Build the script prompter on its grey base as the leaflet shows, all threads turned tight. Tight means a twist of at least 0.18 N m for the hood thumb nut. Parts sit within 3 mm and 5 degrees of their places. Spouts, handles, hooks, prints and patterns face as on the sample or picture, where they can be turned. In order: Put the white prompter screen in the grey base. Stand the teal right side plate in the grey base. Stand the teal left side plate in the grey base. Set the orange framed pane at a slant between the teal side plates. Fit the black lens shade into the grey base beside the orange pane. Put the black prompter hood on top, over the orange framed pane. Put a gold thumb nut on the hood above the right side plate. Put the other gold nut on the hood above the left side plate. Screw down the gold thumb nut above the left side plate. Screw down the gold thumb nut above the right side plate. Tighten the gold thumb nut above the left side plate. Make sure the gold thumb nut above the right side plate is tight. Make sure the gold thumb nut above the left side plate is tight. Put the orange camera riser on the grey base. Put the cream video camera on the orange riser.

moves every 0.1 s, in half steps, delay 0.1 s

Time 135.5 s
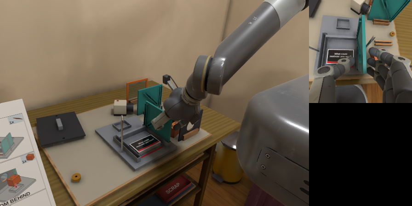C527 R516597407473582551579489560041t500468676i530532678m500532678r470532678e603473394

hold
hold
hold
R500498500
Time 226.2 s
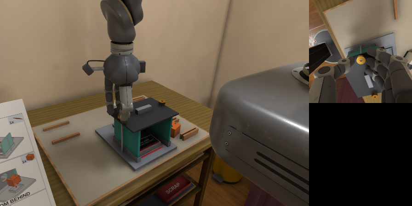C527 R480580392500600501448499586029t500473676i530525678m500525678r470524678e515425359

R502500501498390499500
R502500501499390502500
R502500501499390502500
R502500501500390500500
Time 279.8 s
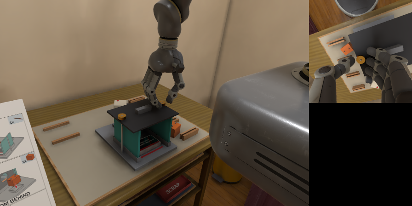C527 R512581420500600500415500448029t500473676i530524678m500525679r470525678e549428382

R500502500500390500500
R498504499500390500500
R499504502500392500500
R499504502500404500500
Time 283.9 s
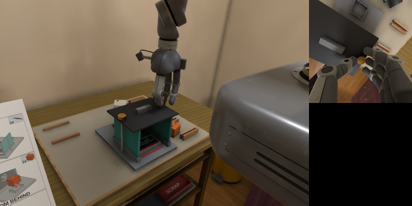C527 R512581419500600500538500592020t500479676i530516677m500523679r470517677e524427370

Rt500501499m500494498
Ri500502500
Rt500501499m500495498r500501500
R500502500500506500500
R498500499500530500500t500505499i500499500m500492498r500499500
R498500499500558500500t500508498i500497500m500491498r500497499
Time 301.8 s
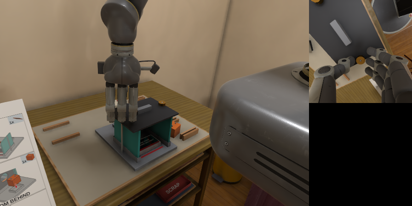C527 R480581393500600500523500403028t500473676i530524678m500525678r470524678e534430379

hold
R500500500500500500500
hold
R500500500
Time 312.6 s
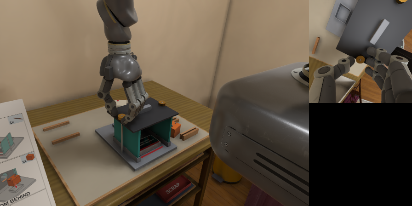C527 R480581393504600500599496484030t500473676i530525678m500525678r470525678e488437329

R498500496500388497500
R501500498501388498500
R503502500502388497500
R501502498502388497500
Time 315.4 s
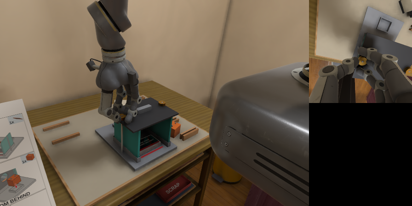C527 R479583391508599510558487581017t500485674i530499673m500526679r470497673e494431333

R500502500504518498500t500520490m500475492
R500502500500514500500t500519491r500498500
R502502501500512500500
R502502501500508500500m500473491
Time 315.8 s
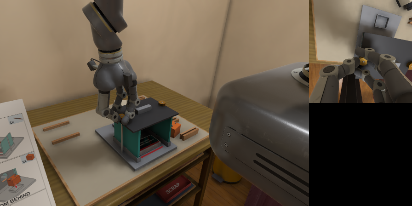C527 R479583391510599511567485573017t500487673i530495671m500527679r470492671e491434329

hold
hold
R502502501499510502500
R500502503499520502500
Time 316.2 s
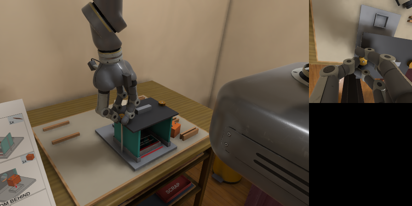C527 R478583391510599511568485572017t500487673i530495671m500527679r470492671e490434329

R500502503498526499500
R500502503500530500500
R499502504499534502500
R499502504499534502500
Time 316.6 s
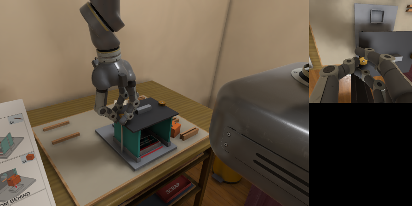C527 R478583391512599509580485558018t500487673i530495671m500528679r470492671e488436327

R498502506500528500500
R498502509500522500500
R498502509499514502500
hold
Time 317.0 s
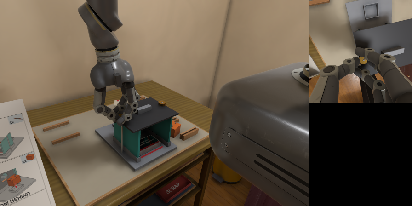C527 R478583390514599506589485542017t500487673i530495671m500527679r470492671e486439326

Ri500499500m500472490r500499500
hold
R500502507502502501500
R498502509502508501500
R498502509499516502500
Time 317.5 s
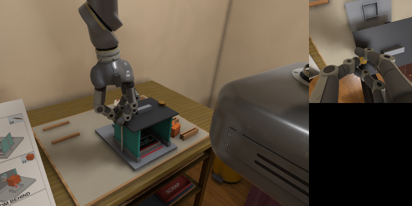C527 R478583390514599506590485540017t500487673i530494671m500527679r470491671e486439325

R500502510499522502500
R499502512502526501500t500517492
R500502510502528501500
R500502510499528502500
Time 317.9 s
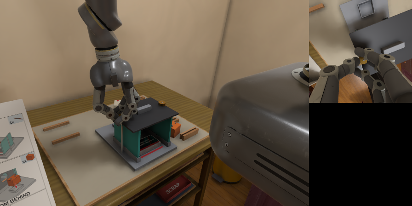C527 R478583391515599504595485525017t500487673i530494671m500527679r470491671e484441325

R500502513499526502500
R500502510502522501500
hold
R501502506500504500500m500471489
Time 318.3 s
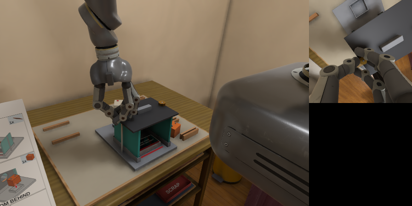C527 R478583392515599502598485509017t500487673i530494671m500527679r470491671e483443325

hold
hold
R500500500500500500500
hold
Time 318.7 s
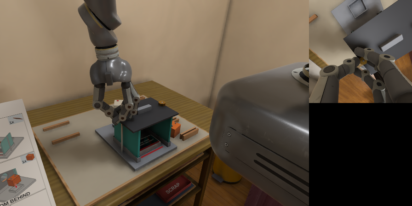C527 R478583392515599501598485509017t500487673i530494671m500527679r470491671e483443325

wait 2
Rt500514494m500478492
Rt500506498m500489497
Rt500499500m500501500
Rt500498500i500502500m500501500r500502500
Rt500497500i500504501m500502500r500504501
Rt500496500i500505501m500503500r500505501
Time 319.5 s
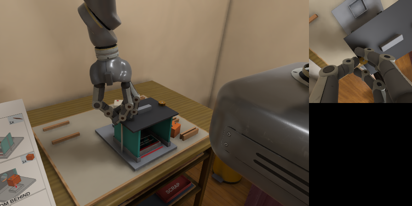C527 R478583392515599501598485509022t500485674i530495671m500530679r470493671e483443325

Rt500488501i500519503m500508499r500518503
Ri500524505m500505499r500519504
Rt500493501i500521504m500500499r500521504
Rt500497501i500513503m500495499r500517503
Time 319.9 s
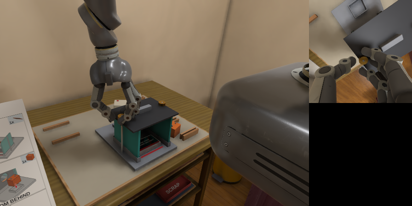C527 R478583392515599501598485509037t500474675i530517676m500535678r470512676e483443325

Ri500507502m500493500r500512502
Rt500499501m500493500
Rm500494500r500503501
Ri500501500
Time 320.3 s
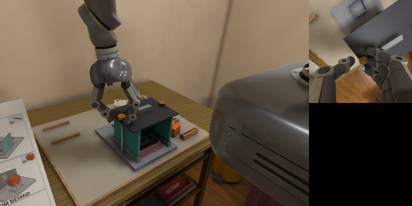C527 R478583392515599501598485509032t500473676i530524678m500528679r470524678e483443325

Ri500501500m500495499
R499500502m500495499r500501500
R503500502m500494499
R508498503
R508492503500502503500m500494499
R506484502500500503500
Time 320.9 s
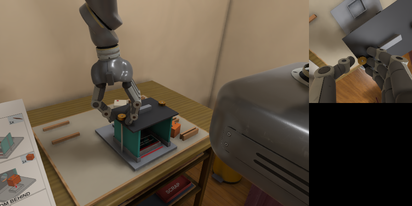C527 R479583392515599501598485509029t500473676i530525678m500525678r470525678e484442325

R504468501500476500500
R503454500500444500500m500501500
R503462500500418500500m500503500
R508478503500400500500
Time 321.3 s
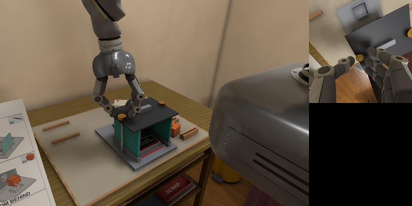C527 R479575392513599505592486536026t500473676i530525678m500522678r470525678e491432325

R514492508499392502500
R520496513497392500500
R528498519497400500500
R530500523499408502500
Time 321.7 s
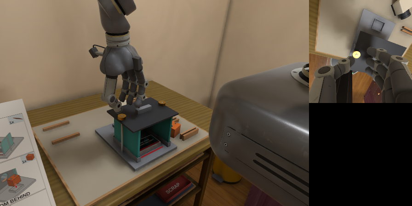C527 R483573395505599512537487592029t500473676i530525678m500525678r470525678e504423336

R529500525499414502500
R531500526498420499500
R532500524498424499500
R532500524497424500500
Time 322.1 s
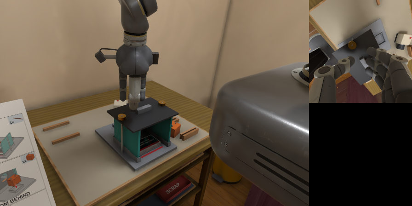C527 R489573400497599512473488596029t500473676i530525678m500525678r470525678e517419350

R534498528499424502500
R535498529499426502500
R534500528498424499500
R534500531498420499500
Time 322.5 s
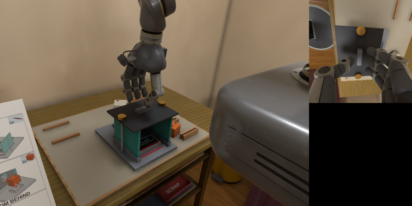C527 R496573405492599509430488570029t500473676i530525678m500525678r470525678e529418360

R536500532498416499500
R537500533498410499500
R537500533500404500500
R534502531500400500500
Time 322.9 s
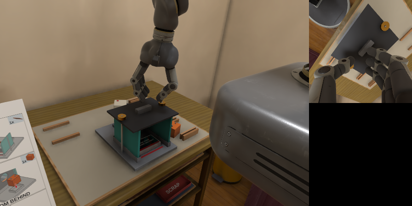C527 R504573413490599500401490503029t500473676i530525678m500525678r470525678e548421374

R531500529500398497500
R525500524501396498500
R517500518500392500500
R512506511501400498500
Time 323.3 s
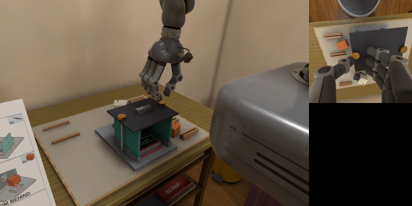C527 R511573418493600493428490431029t500473676i530525678m500525678r470525678e559426381

R505514506501418498500
R499520502500442500500
R498524499500466500500
R500530500500486500500
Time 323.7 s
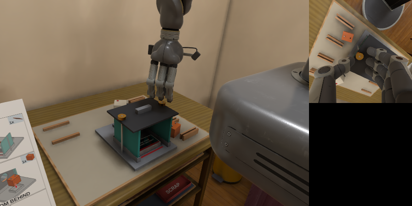C527 R512576420498600491476491403029t500473676i530525678m500525678r470525678e561431386

R500534500502496501500
R498526499
hold
R500500500
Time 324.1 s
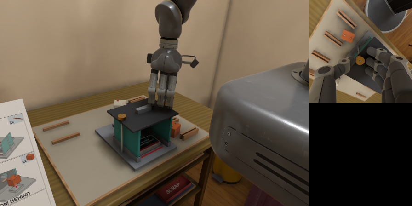C527 R512582420498600491480491402029t500473676i530525678m500525678r470525678e560434389

hold
Rt500501500i500499500
Rt500505500i500495500m500496500r500496500
R500500500501502498500t500505500
R500500500500504497500t500505500i500495500m500496500r500496500
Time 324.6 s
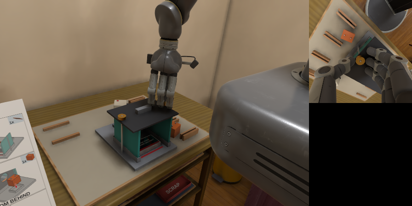C527 R512582420498600492480491402025t500475676i530522678m500523678r470523678e559434388

R500500500498508499500t500505500i500495500m500496500r500496500
R500500500500512500500t500500499i500495500m500501500r500496500
R500500500502514501500t500500499i500495500m500501500r500496500
R501500498500516500500i500495500r500496501
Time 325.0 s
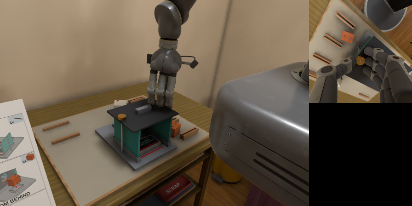C527 R512582420498600492473491404022t500477676i530516678m500522678r470518678e559434388

R501500498500518500500i500495500r500496500
R502500501500518500500i500495500r500495500
R502500501497518500500i500495500r500495500
R500502503496516502500i500495500r500495500
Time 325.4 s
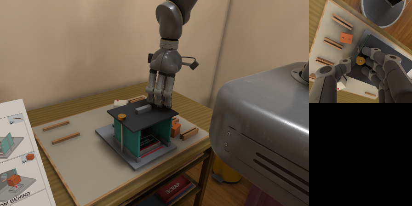C527 R512582420497600492460491409024t500476676i530511678m500523678r470513678e559434388

R502502504498516503500r500495500
R503502502499518502500i500500499m500499500r500499500
R503504502497518500500t500512496i500495498m500492498r500495498
R502504504497518500500t500522491i500490495m500487496r500490495
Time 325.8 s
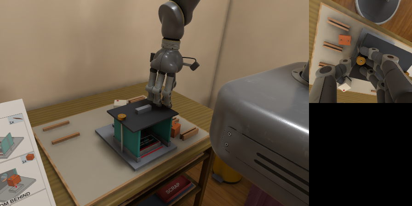C527 R512582420494599490448488415024t500477675i530507677m500524678r470509678e560434388

R504504505498518503500t500527488i500487494m500483494r500487494
R503502502498516503500t500523489m500481493
R503502500499516502500t500521490i500494498m500477492r500494498
R501502498499516502500m500475491
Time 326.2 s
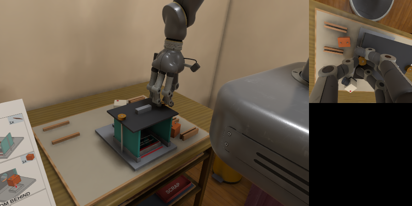C527 R513583421491599489438486423018t500485673i530495672m500526679r470497672e562435389

R501502498500514500500i500498500
R500502500500508500500m500474492
hold
R498502499501502498500
